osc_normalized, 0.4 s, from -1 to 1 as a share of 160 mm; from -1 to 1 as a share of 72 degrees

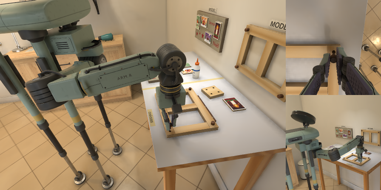R 608 -288 66, 0 1 -100, -97 -23 0, 12. Base. Camera 598 -685 478, -16 80 -58, 99 12 -10

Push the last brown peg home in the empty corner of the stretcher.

[0.001, 0.002, -0.117, 0.000, 0.000, 0.000, 1.00, 0.000, 0.000, 0.000]
